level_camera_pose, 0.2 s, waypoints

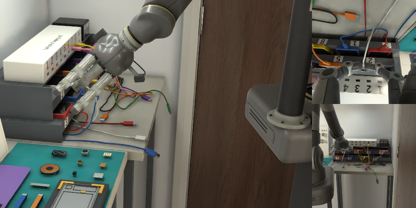R -184 455 1183, -72 68 10, -12 2 -99, 4, tips 0 -16 159, 30 126 156, 0 11 161, -30 125 156. Base. Camera 1415, 2 39 92, 100 -4 0
R454614546428568510488502401004t500500500i500500500m500500500r500500500 B500500500

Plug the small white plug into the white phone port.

R453614546427568510488502401000t500516490m500476484
